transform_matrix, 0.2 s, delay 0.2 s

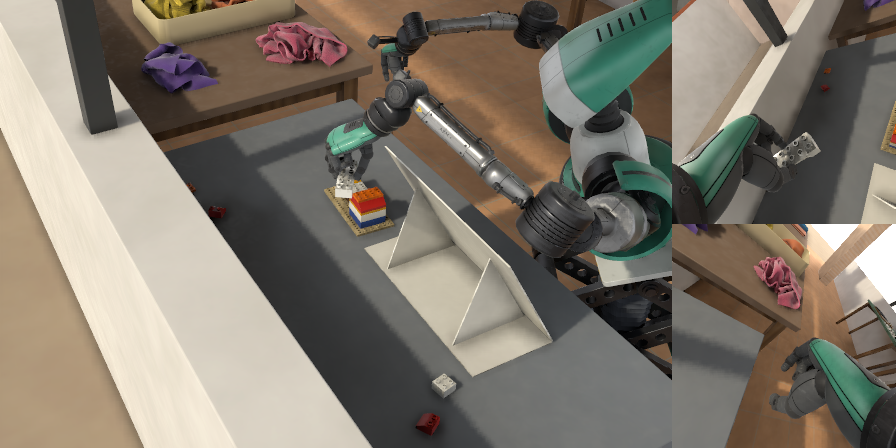R 545 -472 135, -1 0 -100, 38 -92 0, 24, tips 15 20 125, 16 74 125, 6 43 74, -10 40 66, -21 39 60. L 627 182 296, 0 -1 -100, -99 11 0, 14, tips 16 -27 124, 15 -67 125, 6 -45 63, -10 -43 56, -22 -42 50. Base. Camera 568 1438 1189, 5 -78 -63, -100 -7 0
right matrix: 0.923 0.384 -0.011 0.545 0.384 -0.923 -0.001 -0.472 -0.011 -0.003 -1.000 0.135; gripper: 0.024; thumb: 0.015 0.020 0.125; index: 0.016 0.074 0.125; middle: 0.006 0.043 0.074; ring: -0.010 0.040 0.066; little: -0.021 0.039 0.060
left matrix: -0.114 -0.993 0.004 0.627 -0.993 0.114 -0.009 0.182 0.008 -0.005 -1.000 0.296; gripper: 0.014; thumb: 0.016 -0.027 0.124; index: 0.015 -0.067 0.125; middle: 0.006 -0.045 0.063; ring: -0.010 -0.043 0.056; little: -0.022 -0.042 0.050
base: 0.000 0.000 0.000

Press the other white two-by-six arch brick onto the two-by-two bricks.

right matrix: 0.923 0.385 -0.013 0.545 0.385 -0.923 0.000 -0.473 -0.012 -0.005 -1.000 0.135; index: 0.016 0.073 0.125; ring: -0.010 0.040 0.065; little: -0.021 0.039 0.059
left matrix: 0.343 -0.939 -0.003 0.662 -0.939 -0.343 0.010 0.066 -0.010 0.000 -1.000 0.270; gripper: 0.000; thumb: 0.020 -0.059 0.111; index: 0.021 -0.036 0.111; ring: -0.010 -0.043 0.055
